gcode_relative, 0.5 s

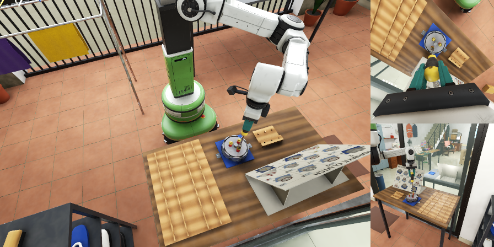R 751 76 288, 0 0 -100, -76 65 0, 31. Base. Camera 1072 -222 884, -55 10 -83, 28 96 -7

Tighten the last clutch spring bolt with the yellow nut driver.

G91 G1 X-1.1 Y-0.4 Z-4.9 A0.0 B0.0 C0.0 S0.0
